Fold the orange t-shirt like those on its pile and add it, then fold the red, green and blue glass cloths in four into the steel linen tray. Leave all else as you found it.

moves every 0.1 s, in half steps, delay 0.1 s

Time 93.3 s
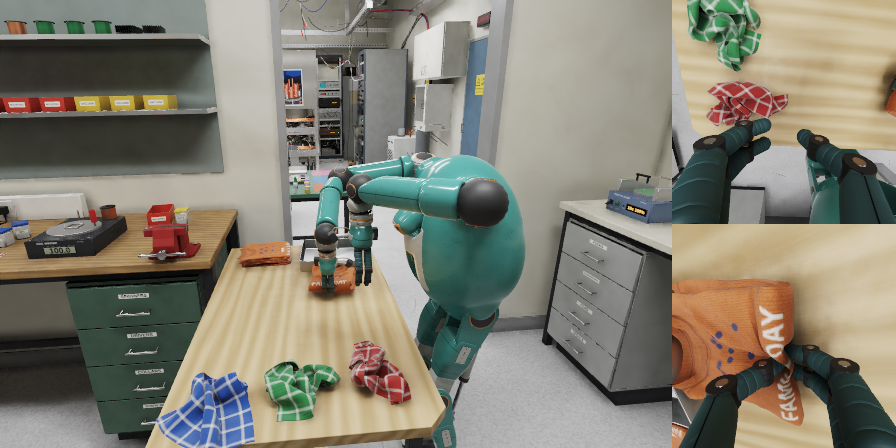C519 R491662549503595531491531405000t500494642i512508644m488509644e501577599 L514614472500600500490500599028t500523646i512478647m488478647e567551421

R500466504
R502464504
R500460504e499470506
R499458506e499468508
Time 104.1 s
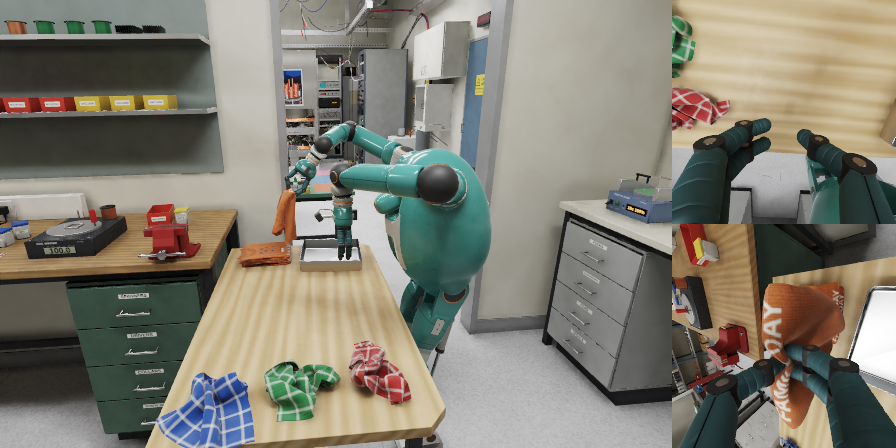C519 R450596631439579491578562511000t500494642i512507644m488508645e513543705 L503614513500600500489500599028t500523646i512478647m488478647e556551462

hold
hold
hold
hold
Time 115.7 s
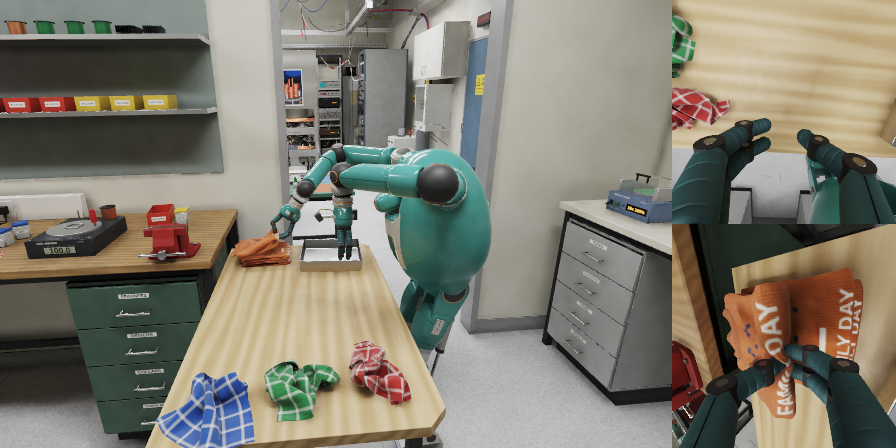C519 R434645631446584492583555511000t500494641i512507644m488508645e501567696 L503614513500600500489500599028t500523646i512478647m488478647e556551462

R515522502501500494500
R513520501501500496500
R513518501501498496500
R513518501502498493500
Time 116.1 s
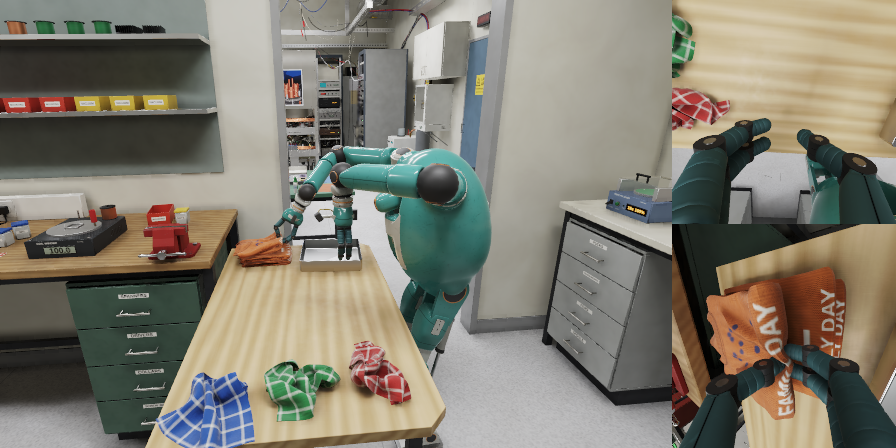C519 R438649631449586493585552512000t500494641i512507644m488508645e501569696 L503614513500600500489500599028t500523646i512478647m488478647e556551462

R511516501502500493500
R510514500501500494500
R509510502501500494500
R504504501
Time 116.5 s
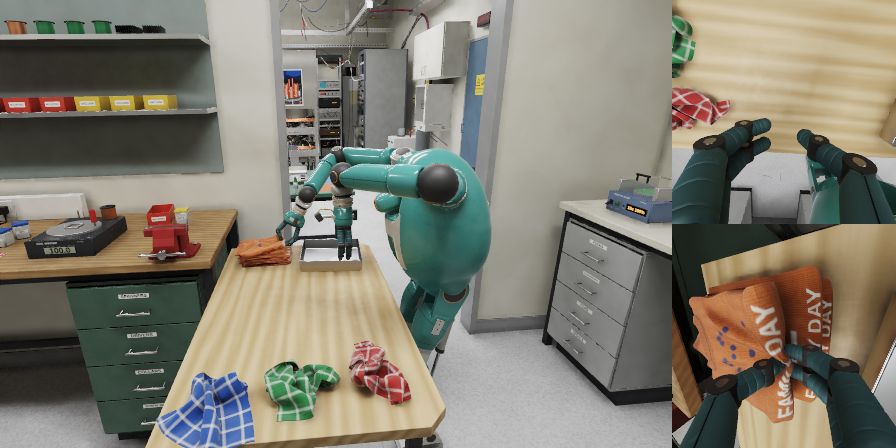C519 R440653632453588493587548512000t500494641i512507644m488508645e500570695 L503614513500600500489500599028t500523646i512478647m488478647e556551462

hold
R500500500
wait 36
R504502499499500496500
R506504501501500494500t500520489i500483492m500482491
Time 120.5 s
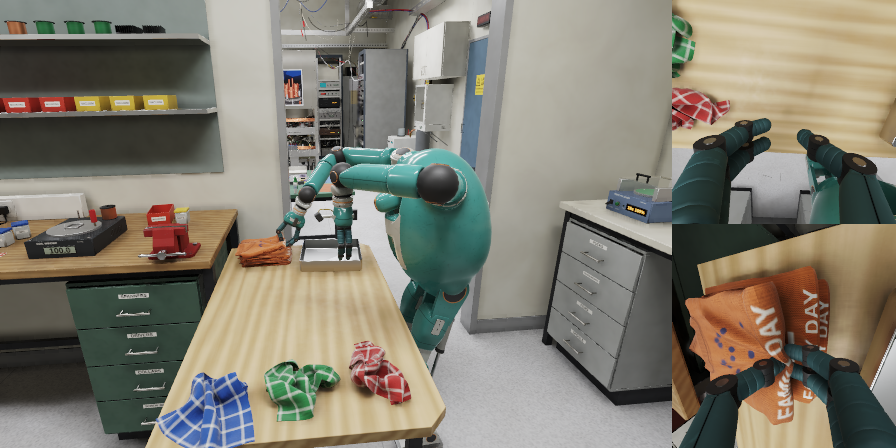C519 R440653632454588493588547513000t500494641i512507644m488508645e500570695 L503614513500600500489500599028t500523646i512478647m488478647e556551462

R504502501502500493500t500515492i500487494m500485493
R502500500501500494500t500513493i500488495m500487494
R502498500501500494500t500508496i500492497m500491496
R502498500501500494500t500497501i500502500m500501500
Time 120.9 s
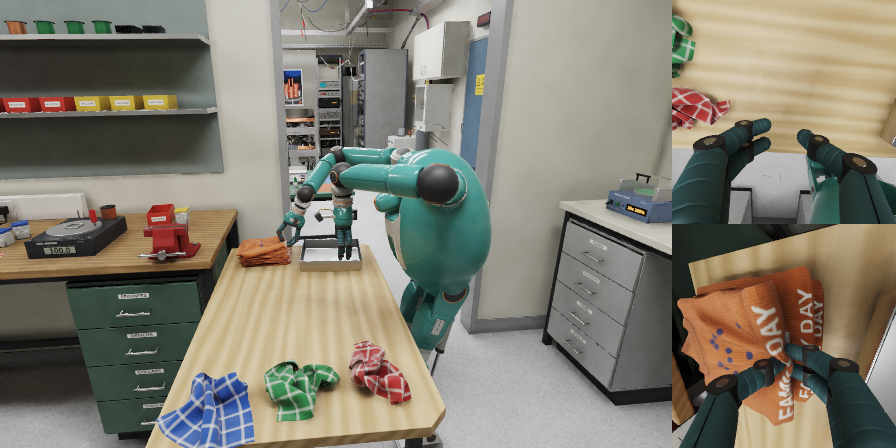C519 R441653632458591494590542513000t500494642i512508645m488508645e500570695 L503614513500600500489500599028t500523646i512478647m488478647e556551462

R502498500501500494500t500489503i500508501m500507501
R502498500501500496500t500489503i500509501m500507501
R502498500501500496500t500487503i500510502m500510501
R502498501501500494500t500493501i500506501m500506500
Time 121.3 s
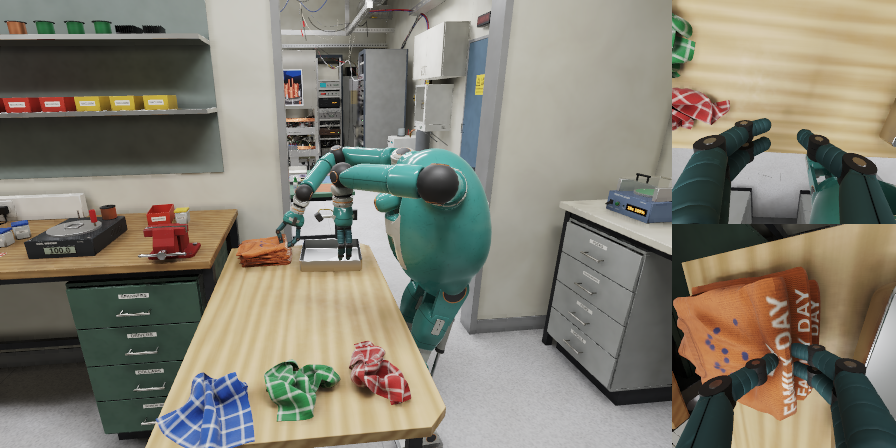C519 R442653632462592495591539513014t500484645i512515646m488515646e499569694 L503614513500600500489500599028t500523646i512478647m488478647e556551462

R502496501501500494500t500494500i500506500m500506500
R502496500501500496500i500504500
R502498500501500496500t500496500i500505500m500505500
R502500500501500494500t500496500i500504500m500504500
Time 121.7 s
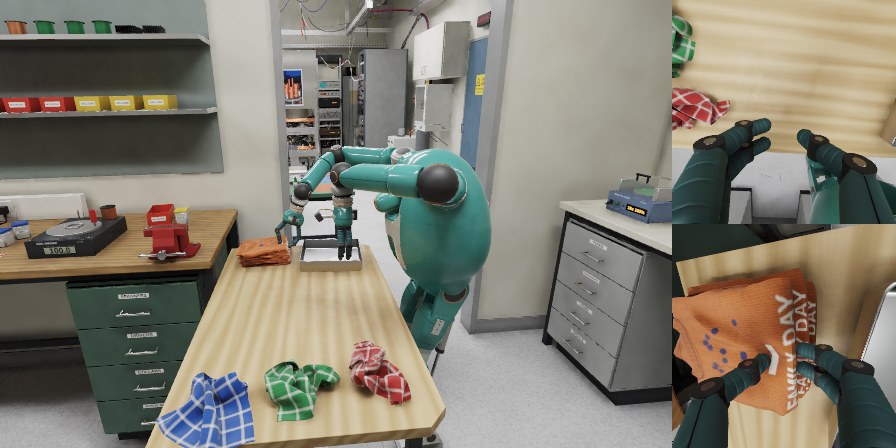C519 R442652632465594495593535513028t500477645i512521646m488521646e499569694 L503614513500600500489500599028t500523646i512478647m488478647e556551462

R502498500501500494500t500495500i500505500m500505500
R502496500501500496500i500504500m500504500
R502488500501500496500t500496500i500504500m500504500
R502480500501500496500t500496500i500504500m500504500
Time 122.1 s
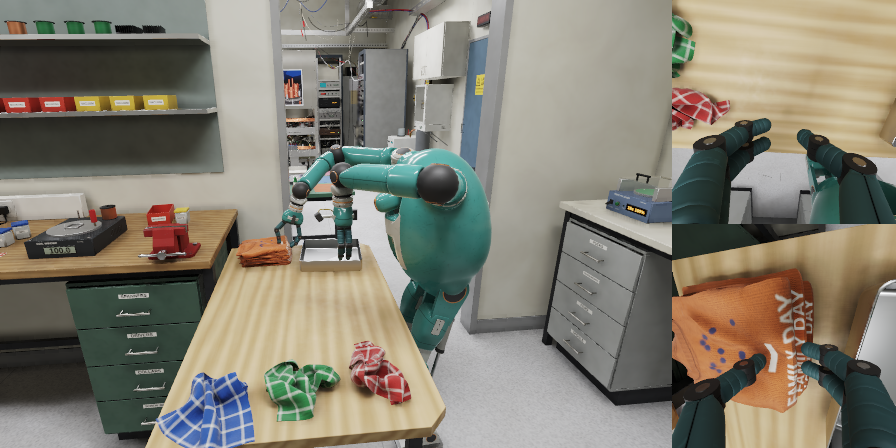C519 R443652632469595496594531513039t500471645i512527647m488527646e499568693 L503614513500600500489500599028t500523646i512478647m488478647e556551462

R500474500501500496500i500504500m500504500
R500472500501500494500t500496500i500504500m500504500e499480496
R500472500e499478496
R498474500501500496500t500496500i500504500m500504500
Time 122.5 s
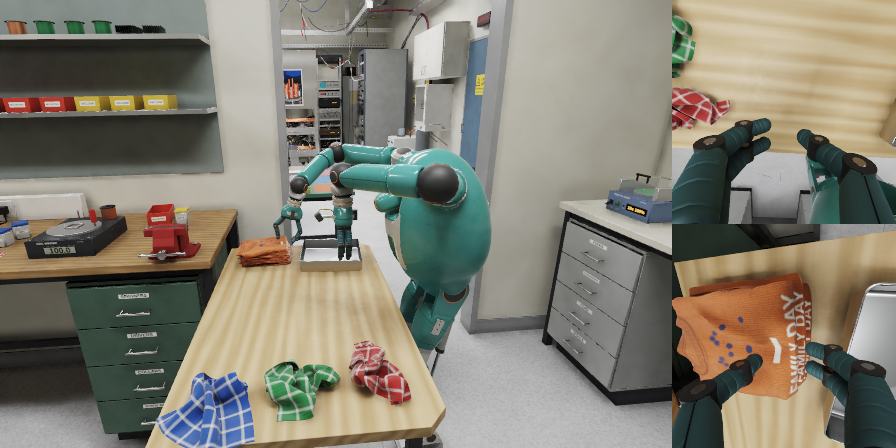C519 R443647632472596496595528513047t500468645i512531647m488531646e499565692 L503614513500600500489500599028t500523646i512478647m488478647e556551462

R497472503
R493466504t500496500i500504500m500504500
R489464505t500496500i500504500m500504500
R489466505t500496500i500504500m500504500
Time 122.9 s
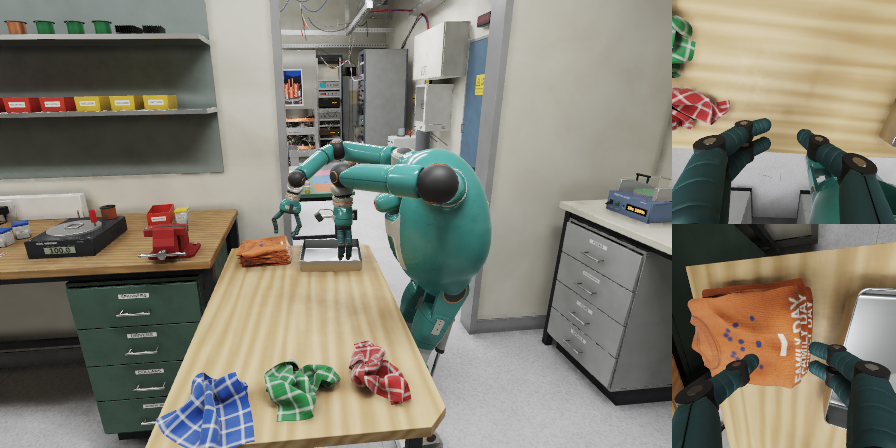C519 R442640632474597496596526514055t500463645i512536647m488535646e499562692 L503614513500600500489500599028t500523646i512478647m488478647e556551462

R491466504t500496500i500504500m500504500
R490464502t500496500i500504500m500504500
R488464503t500496500i500505500m500505500
R491466504t500497500
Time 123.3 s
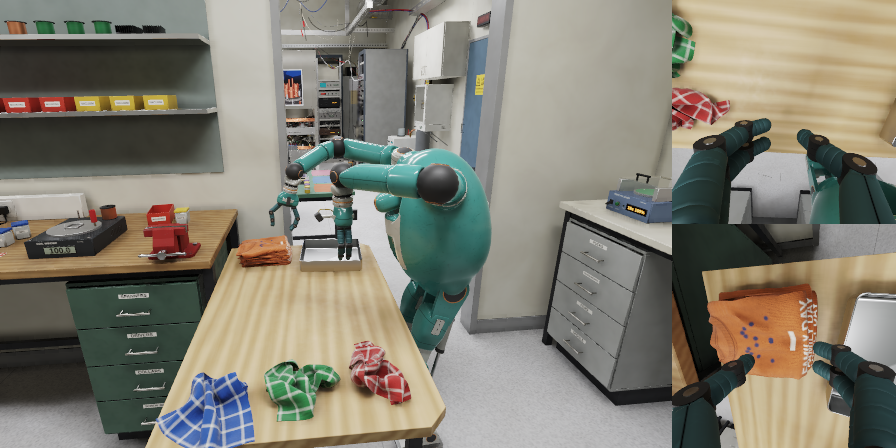C519 R440633633474597497596526513064t500459645i512539647m488539646e500559693 L503614513500600500489500599028t500523646i512478647m488478647e556551462

R491466504t500496500i500505500m500505500
R491466504t500496500
R489464505t500495500i500505500m500505500
R491468504
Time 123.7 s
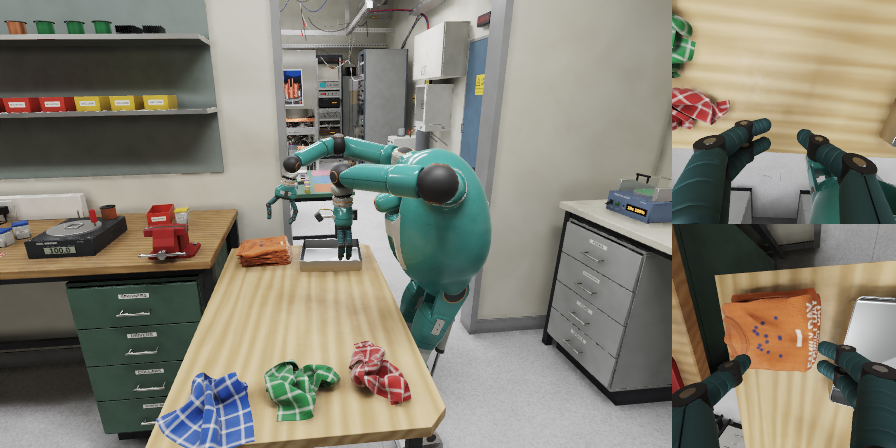C519 R438625634474597497596526513074t500454645i512545647m488545647e500556693 L503614513500600500489500599028t500523646i512478647m488478647e556551462

R494480501
Ri500501500
R500500500
hold
B500501500
B500503500
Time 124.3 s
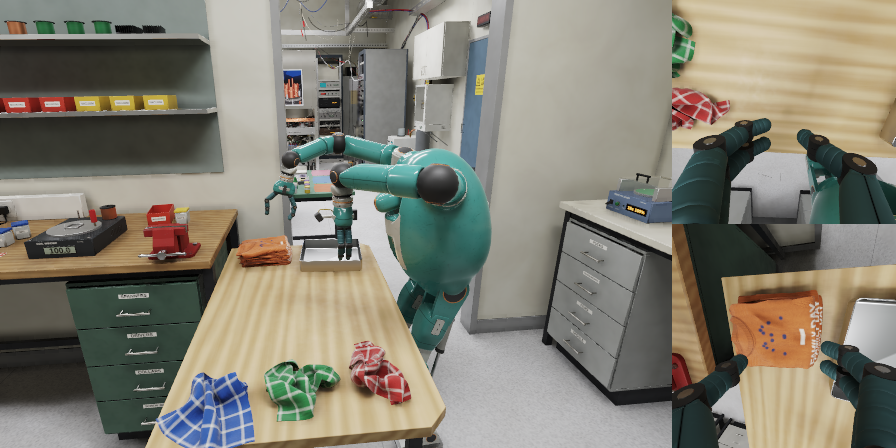C519 R437621635474597497596526513080t500451645i512548647m488548646e500554692 L503614513500600500489500599028t500523646i512478647m488478647e556551462

B499507500
B499512500
B499517500
B498522500
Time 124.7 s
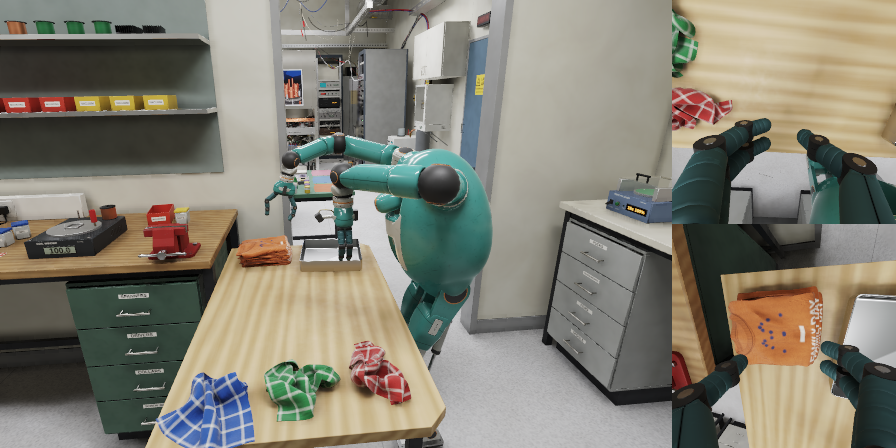C519 R437621632474597497596526513080t500451645i512548647m488548646e501554690 L504614511500600500489500599028t500523646i512478647m488478647e557551459

B498526500
B498529500
B498532499
B497535499
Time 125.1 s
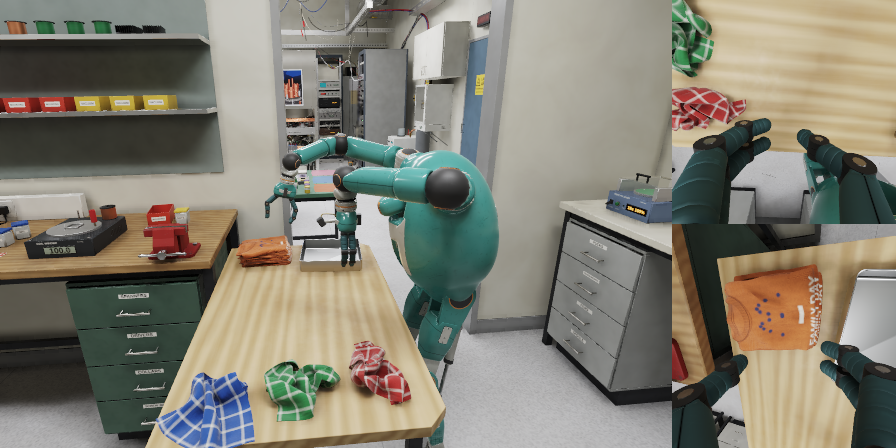C519 R439621622474597497596526513080t500451645i512548647m488548646e503554679 L506614500500600500489500599028t500523646i512478647m488478647e559551448

B497537500
B497538500
B497537500
B497537500
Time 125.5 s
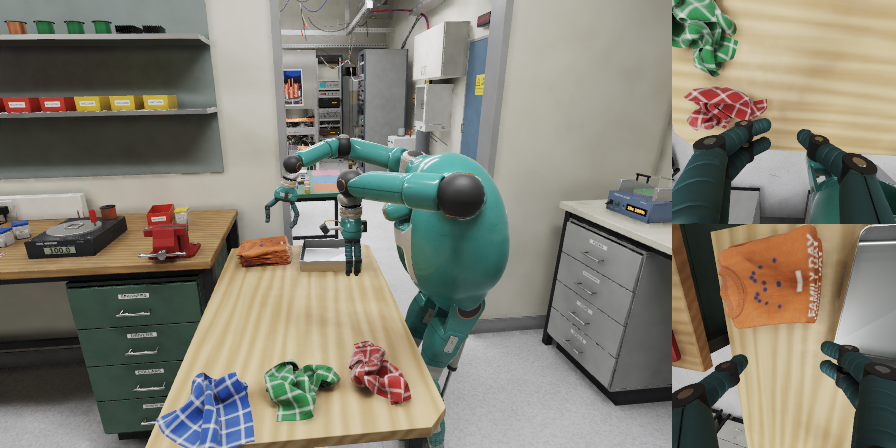C519 R442621608474597497596526513080t500451645i512548647m488548646e506554664 L508614487500600500489500599028t500523646i512478647m488478647e561551433

B498536500
B498534499
B498531499
B498527500
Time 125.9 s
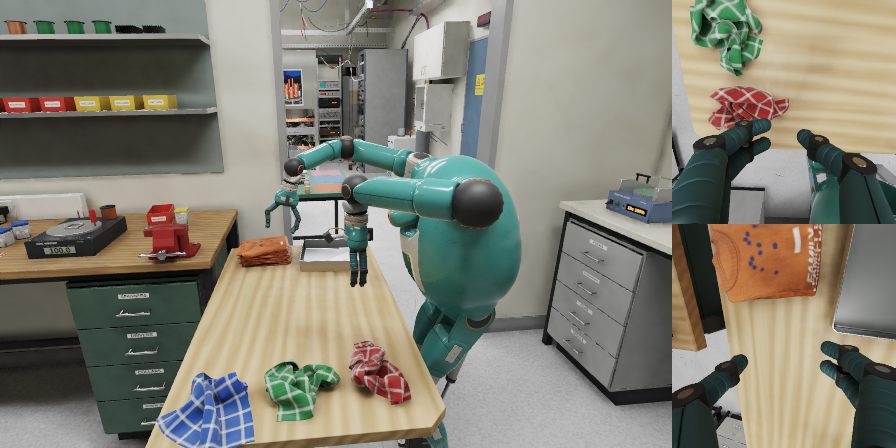C519 R445621591474597497596526513080t500451645i512548647m488548646e509554649 L511614469500600500489500599028t500523646i512478647m488478647e564551418

B498524500
B498520500
B499515500
B499510500
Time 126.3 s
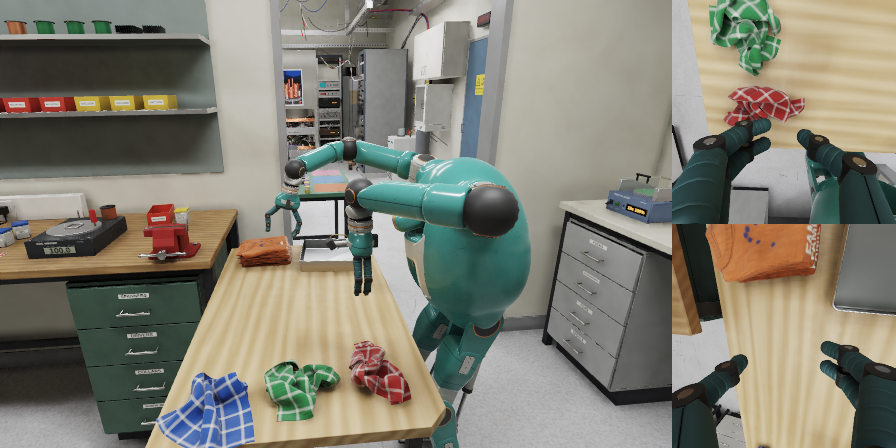C519 R447621581474597497596526513080t500451645i512548647m488548646e511554638 L513614459500600500489500599028t500523646i512478647m488478647e566551407

B500505500
hold
hold
hold
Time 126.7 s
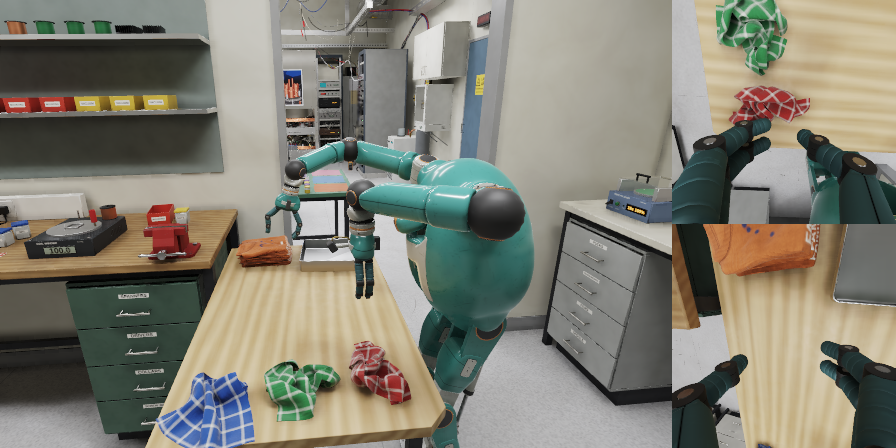C519 R447621578474597497596526513080t500451645i512548647m488548646e511554636 L514614456500600500489500599028t500523646i512478647m488478647e566551405

hold
hold
E509502
E533507
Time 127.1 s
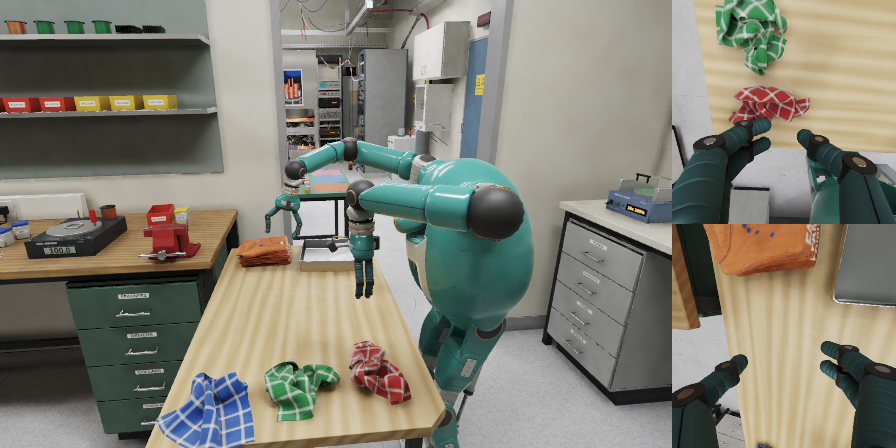C519 R447621578474597497596526513080t500451645i512548647m488548646e511554636 L513614456500600500489500599028t500523646i512478647m488478647e566551405

E566514
E600521
E625526
E637529
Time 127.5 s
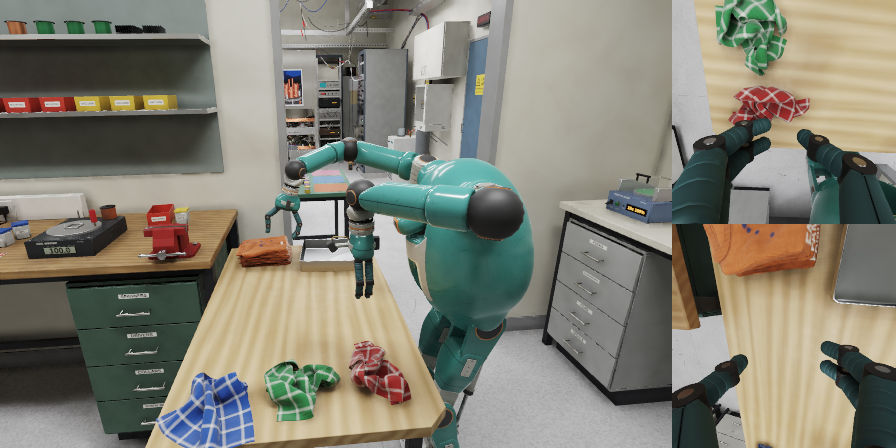C519 R447621578474597497596526513080t500451645i512548647m488548646e511554636 L513614456500600500489500599028t500523646i512478647m488478647e566551405

E634528
E616525
E584518
hold
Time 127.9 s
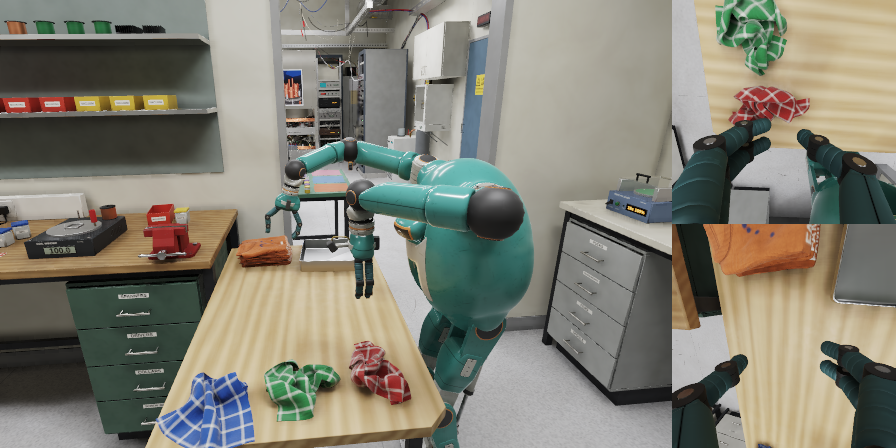C519 R447621578474597497596526513080t500451645i512548647m488548646e511554636 L513614456500600500489500599028t500523646i512478647m488478647e566551405

hold
hold
hold
hold
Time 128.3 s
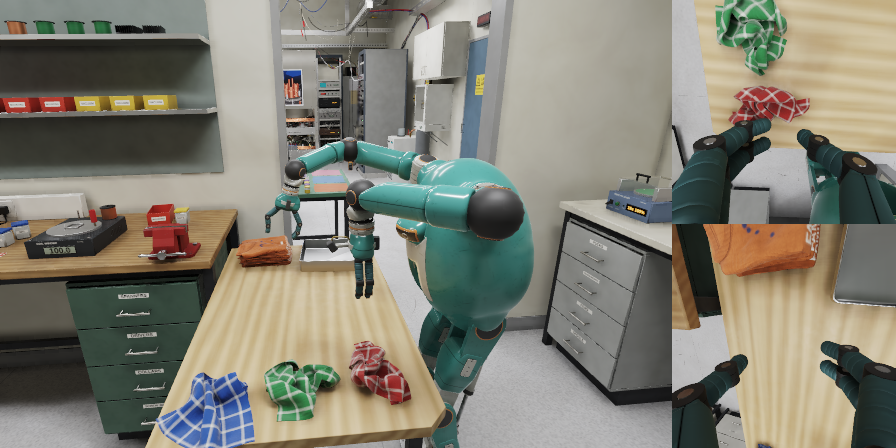C519 R447621578474597497596526513080t500451645i512548647m488548646e511554636 L513614456500600500489500599028t500523646i512478647m488478647e566551405

hold
hold
R512500502497512497500 L501516511500488500500
R520498504494526495500t500501500i500499500m500499500 L500532521500478500500t500499500m500501500
R525498505491530495500 L501538527500474500500i500501500
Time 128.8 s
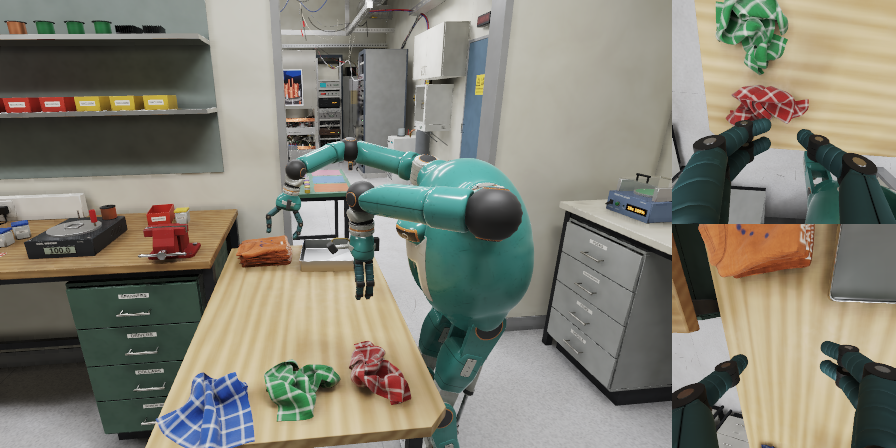C519 R449621578475597497597525507080t500451645i512548647m488548646e511554636 L513616458500600500484500599028t500523646i512478647m488478647e566552405

R525498505491530495500 L501536527500472500500
R526498506492530494500t500504500i500497500m500497500 L502536525500472500500m500501500
R525498505492530494500t500500501i500499500m500499500 L502536523500472500500t500499500
R526498504492530494500t500503500i500497500m500497500 L502534520500472500500i500501500m500501500
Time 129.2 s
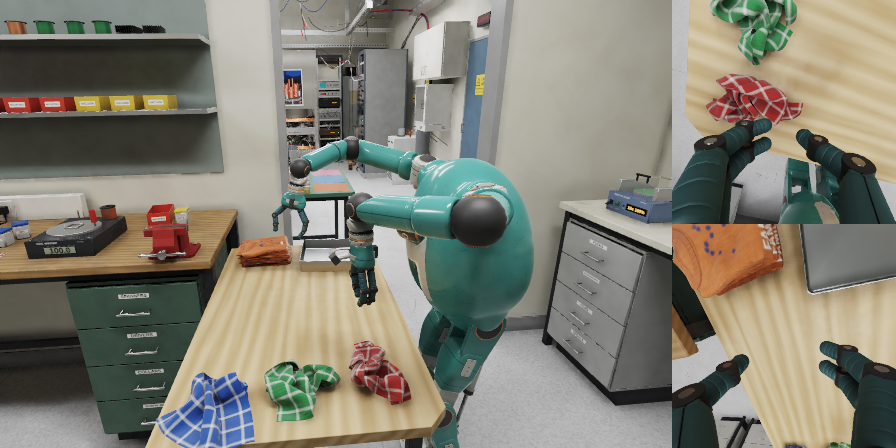C519 R454621580478598496596521484076t500453645i512546647m488546646e513554639 L514624463500600500464500593026t500522646i512479646m488479647e560555406

R526498506492530494500t500499500i500499500m500499500 L500534518501472498500i500500501
R526498506491530495500i500501500m500500501 L500534518502474501500t500499500i500501500m500501500
R525498505491530495500t500499500i500499500m500499500 L500532516502474501500
R525498505492530494500i500501500m500500499e511490512 L502532513500474500500i500502500m500501500
